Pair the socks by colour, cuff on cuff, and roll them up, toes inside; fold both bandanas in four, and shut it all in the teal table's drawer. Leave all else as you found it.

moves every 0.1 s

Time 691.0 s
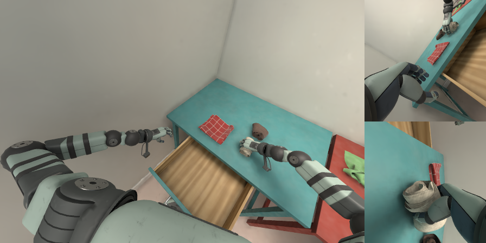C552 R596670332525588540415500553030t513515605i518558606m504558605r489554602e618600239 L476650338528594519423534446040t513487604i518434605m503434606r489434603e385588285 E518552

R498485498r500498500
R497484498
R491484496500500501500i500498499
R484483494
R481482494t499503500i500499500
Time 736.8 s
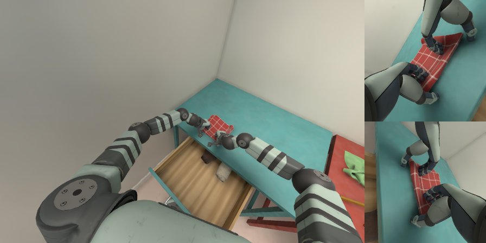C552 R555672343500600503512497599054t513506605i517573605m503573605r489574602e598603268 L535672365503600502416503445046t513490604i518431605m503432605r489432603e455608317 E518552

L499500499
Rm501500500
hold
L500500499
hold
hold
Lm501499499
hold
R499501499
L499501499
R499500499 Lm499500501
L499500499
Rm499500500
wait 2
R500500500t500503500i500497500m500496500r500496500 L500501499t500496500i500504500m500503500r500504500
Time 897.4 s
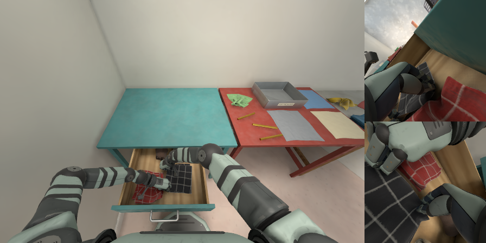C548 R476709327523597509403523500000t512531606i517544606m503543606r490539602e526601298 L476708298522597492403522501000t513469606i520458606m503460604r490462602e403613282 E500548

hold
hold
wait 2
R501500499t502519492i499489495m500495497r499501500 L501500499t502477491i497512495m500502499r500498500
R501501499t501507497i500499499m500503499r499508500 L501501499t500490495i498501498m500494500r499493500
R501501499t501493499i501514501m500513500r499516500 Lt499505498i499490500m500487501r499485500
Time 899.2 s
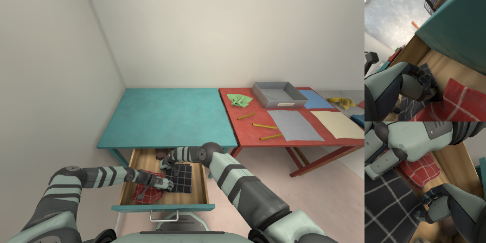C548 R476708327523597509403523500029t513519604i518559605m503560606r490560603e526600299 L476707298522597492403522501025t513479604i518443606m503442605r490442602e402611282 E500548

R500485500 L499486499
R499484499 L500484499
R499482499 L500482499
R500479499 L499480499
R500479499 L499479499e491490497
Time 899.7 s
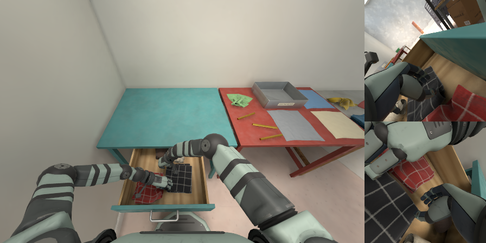C548 R475698327523597509403523500029t513519604i518559605m503560606r490560603e528591302 L475697298522597493403522500025t512479604i518443606m503442605r490442602e398605281 E500548

R501480499 L500481499e492492496
R501487499 L501488499
hold
hold
hold
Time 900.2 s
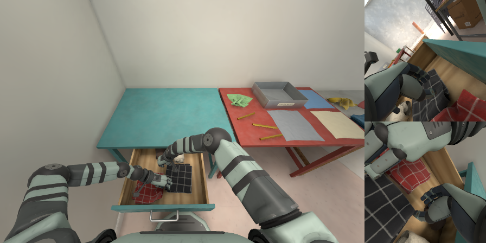C548 R475693327523597509403523500029t513519604i518559605m503560606r490560603e529586303 L475692298522597492403522500025t512479604i518443606m503442605r490442602e395603280 E500548

R504488499499501501500t500497500i500504500m500503500r500504500 L499489498501498499500t500503500i500496500m500497500r500497500
R507477499t500493500i500507500m500507500r500507500 L497479496501497499500t500506500i500494500m500494500r500494500
R507472499500501502500t500490500i500510500m500510500r500510500 L496475496501496499500
R507473498499502502500t500488500i500511500m500511500r500511500e515479505 L497476496501496499500
R508473499499502502500t500490500i500510500m500510500r500510500 L497476496501496499500
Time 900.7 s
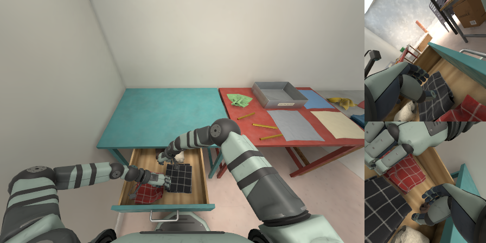C548 R478682327521598507402520503047t513510605i518569605m503569606r490570603e534576306 L473682297524597495403524495035t512485604i518437606m503436605r490436602e389598276 E500548

R509474499499502502500t500493500 L496478495501496499500
R513478499498504502500 L496482491502494498500
R518481498498506502500 L495487486502491497500
R522482498498507503500 L495490484502489496500
R522482498498507504500 L495490485503490496500
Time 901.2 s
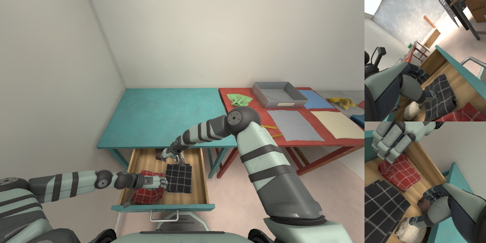C548 R484671326517598503402517509060t513503605i518575605m503576606r490576603e545565307 L471674292528596501405528484036t512485604i518437606m503436605r490436602e382594265 E500548

R521483498498507503500 L496490485503490496500
R521483498498507503500 L496491485502490495500
R521483498498507503500 L495491485502490495500
R522483498499507503500 L495491484503489495500
R525484497500508503500e531489494 L497495482503488495500
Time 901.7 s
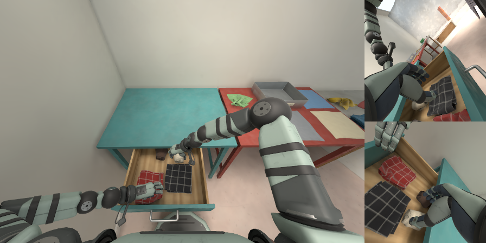C548 R495662325511599498403511522060t513503605i518575605m503576606r490576603e559557306 L468669285535593512412537469036t512485604i518437606m503436605r490436602e376591252 E500548

R529486495501510503500 L499500480504487494500
R530487494501510503500 L501502480504486494500
R529487494501510503500 L500503480504486494500
R529487494501510503500 L499504479504486494500
R530488493501510503500 L499504480504486494500
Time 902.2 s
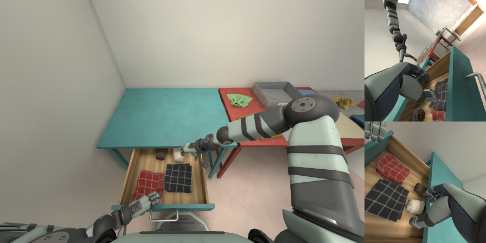C548 R511653323504600498409505542060t513503605i518575605m503576606r490576603e577551300 L466670273540587529429550450036t512485604i518437606m503436605r490436602e377598246 E500548

R530488493501510503500 L499504480504485494500
R530488493501510503500 L500504480504485494500e512532489
R528489493501510502500 L500508483505487495500
R526491492501510501500 L500513486506488496500
R525493491500509500500 L501514487506489496500e519532483
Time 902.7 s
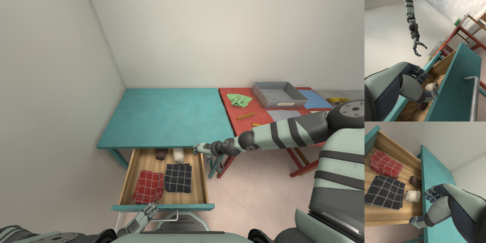C548 R526648319499600500419499559060t513503605i518575605m503576606r490576603e593547290 L466674264539579547448561440036t512485604i518437606m503436605r490436602e384615241 E500548

R524493491500509499500 L501514488505489496500e519528476
R525493491500509499500 L501514487505489497500e520525472
R525493490500509500500 L501514487506489497500e522523468
R524493490500509500500 L502513488506488496500e523518461
R525493490500509500500 L503514488506489496500e524513457
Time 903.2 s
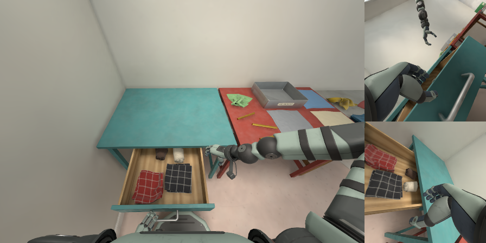C548 R540644314500600500430500572060t513503605i518575605m503576606r490576603e604545279 L467681258534570563466571439036t512485604i518437606m503436605r490436602e395628224 E500548

R525494489500510500500 L504521491505491497500e528513461
R525496487500511500500 L506527495504492498500e534515467
R526497485500511499500e522507468 L508530498504492499500e540515469
R524498486500510499500 L507528498504493499500e543513473
R515498491500507500500 L504518498e529508484
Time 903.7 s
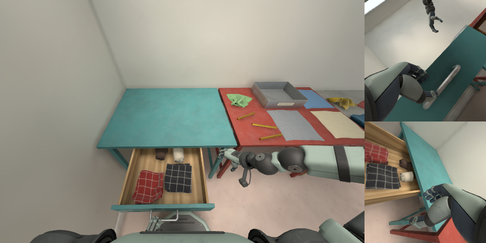C548 R553642308500600500446500584060t513503605i518575605m503576606r490576603e616548263 L469695255526563573478578441036t512485604i518437606m503436605r490436602e415636206 E500548

L501506499e509502495
L499501500500500500500e501501499
hold
L499500500
hold
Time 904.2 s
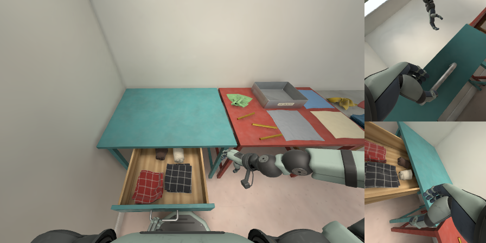C548 R554642307500600500448500585060t513503605i518575605m503576606r490576603e617548261 L470696255526563574479578441036t512485604i518437606m503436605r490436602e417637204 E500548

R500500499
L500501502
L501504506
L502507508e506503500
L503508509e507502498
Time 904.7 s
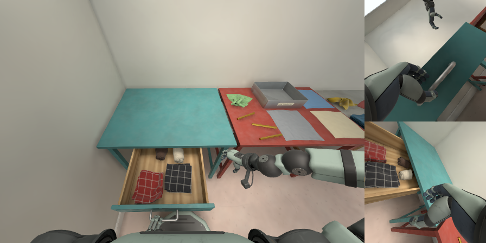C548 R554642307500600500448500585060t513503605i518575605m503576606r490576603e616548261 L470698257526563574479578441036t512485604i518437606m503436605r490436602e419637205 E500548

L503507509e506503499
L503507509e506503501
L502506506
hold
L499500501
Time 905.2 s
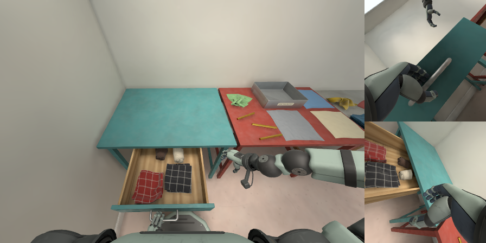C548 R554642307500600500448500585060t513503605i518575605m503576606r490576603e616548261 L471702261526563573479578441036t512485604i518437606m503436605r490436602e421639205 E500548

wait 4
L499500499
hold
hold
hold
Lt500496500i500504500m500503500r500504500
Lt500494500i500506500m500505500r500505500
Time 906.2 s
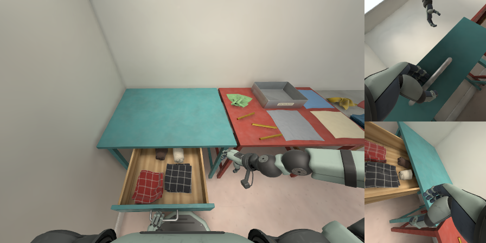C548 R554642307500600500448500585060t513503605i518575605m503576606r490576603e616548261 L471701261526563573479578441033t512484604i518438606m503437605r490437602e421639205 E500548

Li500506500r500505500
Lt500496500i500506500m500505500r500505500
Lt500496500i500506500m500505500r500505500
Lt500496500i500506500m500505500r500505500
Lt500496500i500506500m500505500r500505500
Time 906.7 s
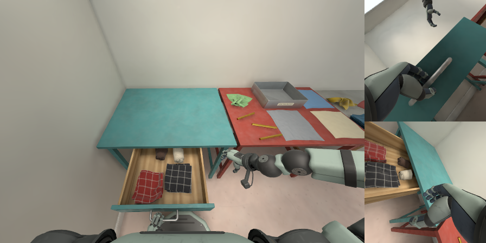C548 R554642307500600500448500585060t513503605i518575605m503576606r490576603e616548261 L471701261526563573479578441018t513477604i518447606m503445605r490445602e421639205 E500548

Lt500496500i500506500m500505500r500505500
Lt500496500i500506500m500505500r500505500
Lt500496500i500507500m500505500r500505500
Lt500496500i500507499m500505500r500506500
Lt500495500i500505499m500505500r500506500
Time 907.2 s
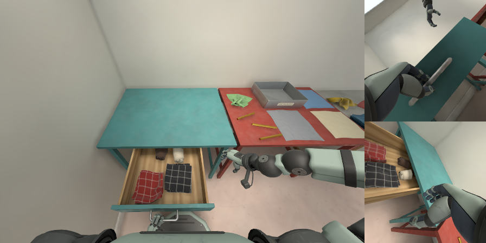C548 R554642307500600500448500585060t513503605i518575605m503576606r490576603e616548261 L471701261526563573479578441007t513472605i518454606m503452605r490453602e421639205 E500548

Lt499500500i500503499m500505500r500506500
Lm500505500
Lt501485495i499511496m500503498r500506500
Lt504471487i498519492m501506496
Lt506463478i497525486m501508494
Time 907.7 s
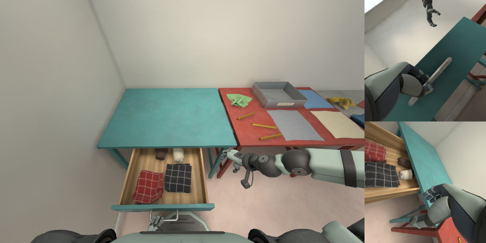C548 R554642307500600500448500585060t513503605i518575605m503576606r490576603e616548261 L471702261526563573479578441000t513470604i518455606m503458604r489460603e421639205 E500548

Lt505465479m501506496
Li497526486
Lt504468481
L500497498500500500500
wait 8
Lt503467481m499502499
